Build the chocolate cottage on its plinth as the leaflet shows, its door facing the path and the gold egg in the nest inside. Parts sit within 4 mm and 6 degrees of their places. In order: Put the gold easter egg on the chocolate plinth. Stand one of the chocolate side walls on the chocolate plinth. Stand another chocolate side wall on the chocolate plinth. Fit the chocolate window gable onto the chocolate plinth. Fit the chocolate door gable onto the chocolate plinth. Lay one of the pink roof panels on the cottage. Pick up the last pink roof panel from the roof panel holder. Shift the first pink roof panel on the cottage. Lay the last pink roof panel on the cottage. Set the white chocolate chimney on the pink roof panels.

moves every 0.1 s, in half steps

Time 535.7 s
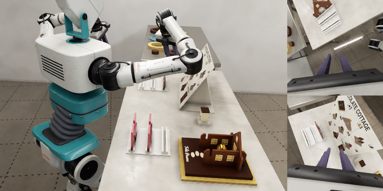C528 R541622571525591532579500439040e546589483 L447635631526593527468535412036e360589634

hold
R499510522500498500500
R497518549500494500500
R494524575497488501500
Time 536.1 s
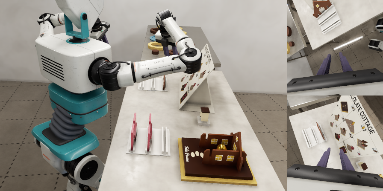C528 R541625578524592532581499441040e546590488 L447635631526593527468535412036e360589634

R492526590497480501500
R493528597499472502500
R493528597500468500500
R492526595500466500500
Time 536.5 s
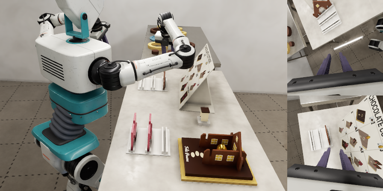C528 R539631599516593534591499460040e543592504 L447635631526593527468535412036e360589634

R491526592500464500500
R491534589503464499500
R493540586504464500500
R496552579503470499500
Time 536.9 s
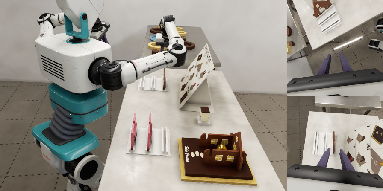C528 R537639617505593537599500485040e537595518 L447635631526593527468535412036e360589634

R499558566504478498500
R499554546504488498500
R502540524503496499500
R501520510
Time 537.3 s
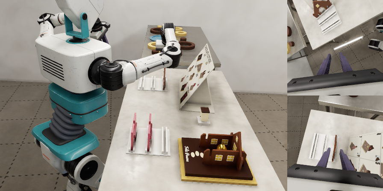C528 R537649626503592538600500493040e532600526 L447635631526593527468535412036e360589634

R501506503
hold
hold
R499516509
R497534517502500501500
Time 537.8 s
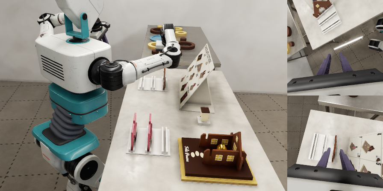C528 R537650626503592539600500493040e531602527 L447635631526593527468535412036e360589634

R497544521
R500542521503500499500
R502540517
R503534515500500500484
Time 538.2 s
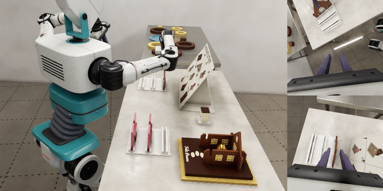C528 R537660631503592540600500493040e529606529 L447635631526593527468535412036e360589634

R502530513500500500500
R500524512
R501514505
hold
